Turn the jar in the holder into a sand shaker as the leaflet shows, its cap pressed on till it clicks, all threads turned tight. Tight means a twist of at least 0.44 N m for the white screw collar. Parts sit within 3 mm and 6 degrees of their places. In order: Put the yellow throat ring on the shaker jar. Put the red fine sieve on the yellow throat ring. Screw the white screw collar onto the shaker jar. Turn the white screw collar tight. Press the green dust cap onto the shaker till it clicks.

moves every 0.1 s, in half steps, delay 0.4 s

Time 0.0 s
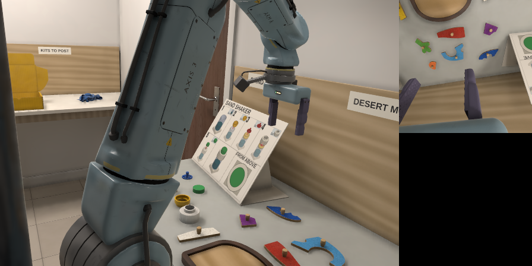C517 R544546430501600500449500586072e501475364

hold
B500504500
B500513500
B500526500
B500539500
B500550500
B500556500
B500559500
B500559500
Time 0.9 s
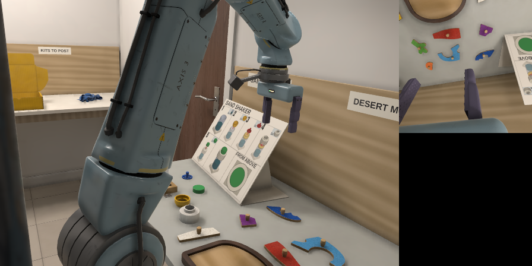C517 R539546439501600501449500586072e496475373

B500557500
B500550500
B500541500
B500529500
B500518500
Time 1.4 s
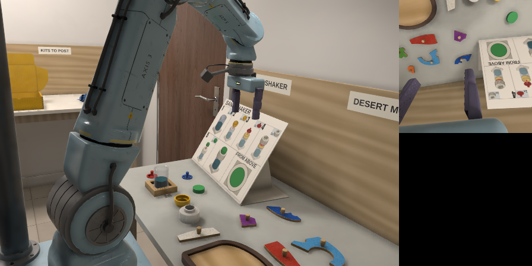C517 R523546466501600500449500586072e480475400

hold
hold
hold
hold
hold
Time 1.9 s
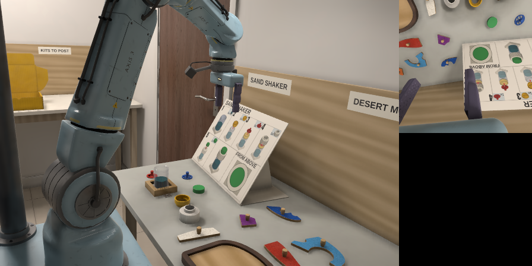C517 R516546479501600500449500586072e473475413

hold
R491510504
R481522505499496503500
R471544507499492503500
R467564509500488500490
R462582508500486500500
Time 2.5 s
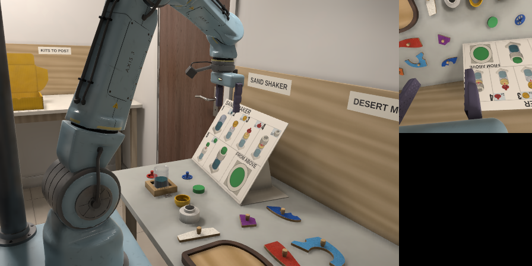C517 R516546478501600500449500586072e473475413

R461588509500484500500
R462590506500482500500
R460592507500480500500
R462590506502480499500
R462590506502480499500
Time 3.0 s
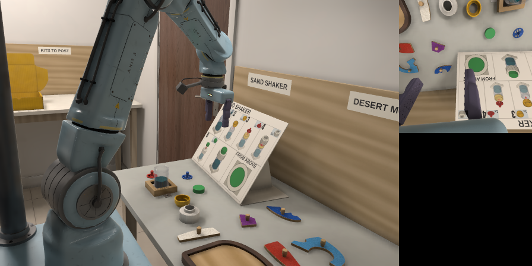C517 R507563480500600500441500581062e474477417

R462592506500478500500
R464592506500478500500
R464590506500480500500
R464588506500482500500
R468574506500484500500
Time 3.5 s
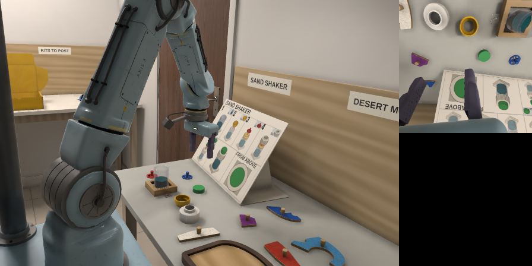C517 R496591482500600500425500566062e480482427

R473556502500486500500
R481536501500488500500
R492522501500492500500
R497508499
hold
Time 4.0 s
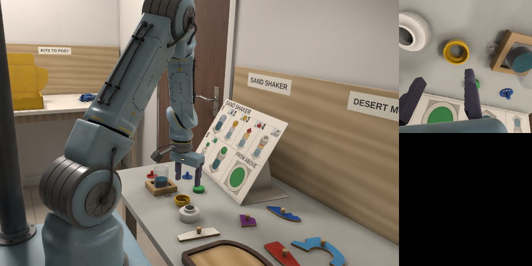C517 R488611484500600500416500554062e482492442

hold
hold
hold
R499520503499498498500
R497538503
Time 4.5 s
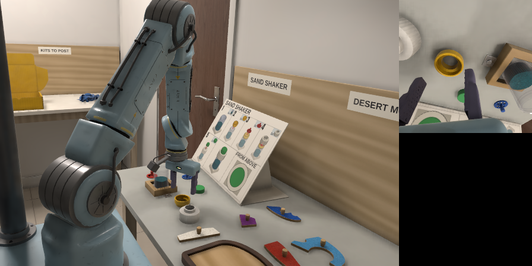C517 R486615484499600500413500550062e482493444

R497540503
R501532497
R503522497502500499500
R506512498502500499484
R506504498
R506500498
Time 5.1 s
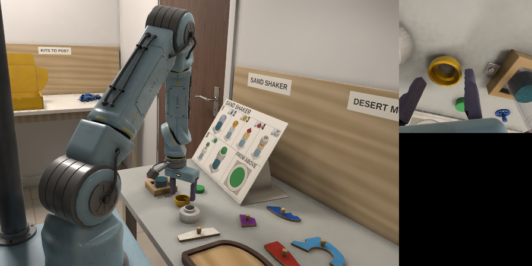C517 R486623484500600500413500549062e483498450

hold
R500500500500500500493
hold
R500500500
hold
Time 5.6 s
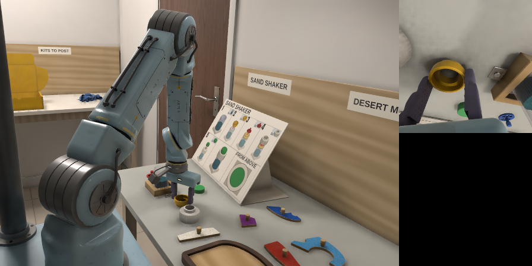C517 R487624484500600500413500549049e483499451

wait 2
R496482506
R492462512
R486440518
R479428528
R467422541
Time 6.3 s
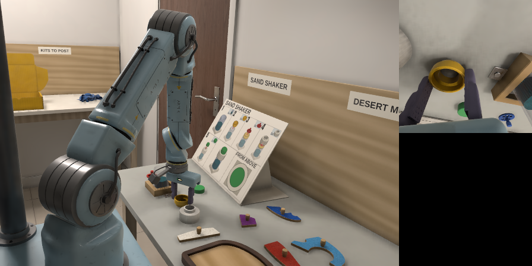C517 R486623484500600500413500549049e483498450

R456424553
R447444568e476494505
R443466576e478512526
R451490566
R462504547
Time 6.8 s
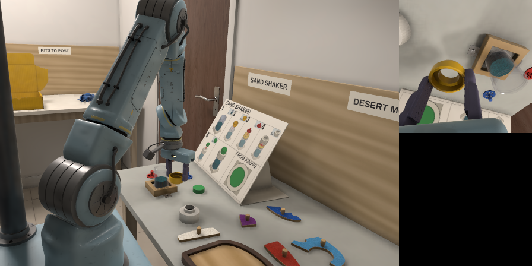C517 R477602495501600500413500549049e476489442

R479510528
R491510514
hold
R500504500
hold
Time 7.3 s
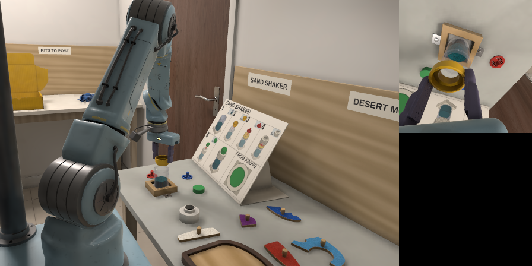C517 R467600508501600500413500549049e471493450

hold
R501506497
R501514497
R499520498
R500518500
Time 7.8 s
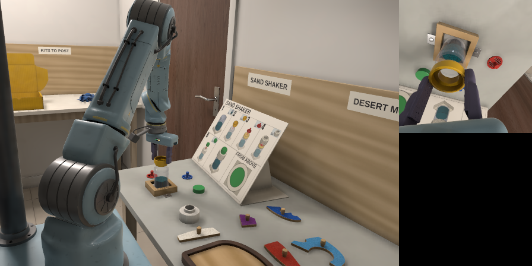C517 R467601509500600500413500549049e471494450

R500514500
R500512500
R500508500
R500504500
R500502500
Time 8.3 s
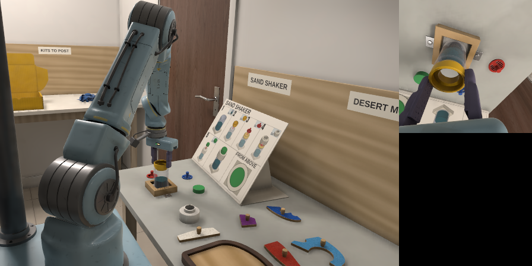C517 R467605508500600500413500549049e472496452

hold
hold
R500502500498500501513
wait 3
R498498501
R495492504
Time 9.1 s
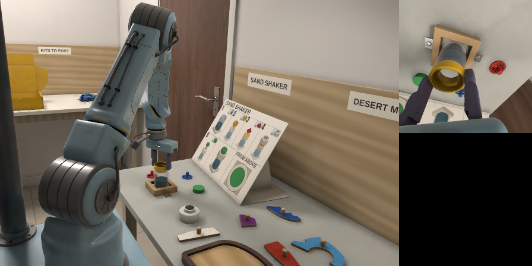C517 R467607508500600500413500549058e472497453

R493480509
R492466518
R487470537500496500500
R478488564500492500500
R472518582500488500464
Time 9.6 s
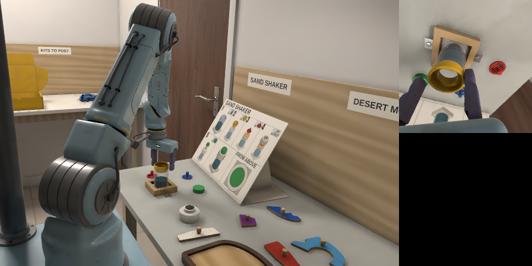C517 R466605509500600499413500549062e471496453

R472548582500486500500
R478564564500486500500
R486564542502488499500
R492550523503490501500
R495532510501492502500
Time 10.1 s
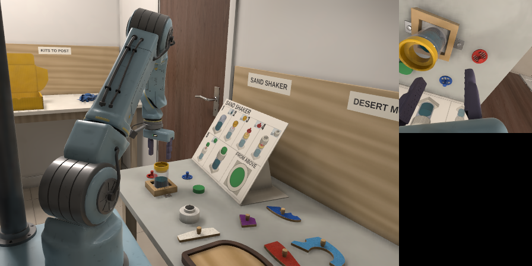C517 R461603524500600500410500543057e468505463

R500518504500494500500
hold
hold
hold
hold
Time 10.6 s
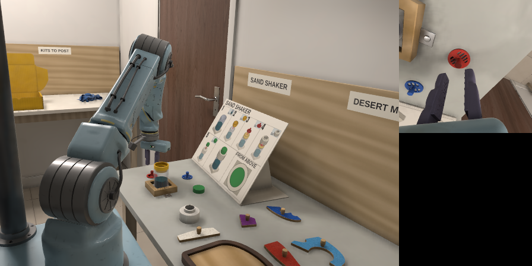C517 R458616533500600500406500534026e468515471

hold
R501500497
hold
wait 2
R498510501
R498522501
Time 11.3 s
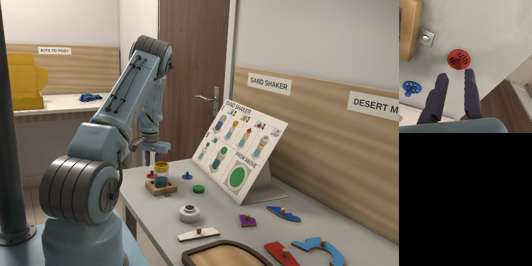C517 R458617532500600500406500533026e468515471

R498528501
R500528500
R504520499
R509512496500500500483
R509504496
hold
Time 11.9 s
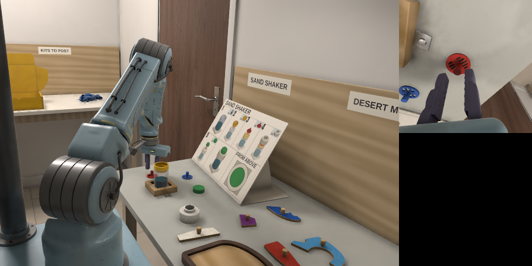C517 R458622533500600500406500533026e468518473

hold
R500498500500500500496
hold
R500500500500500500496
R500500500500500500504
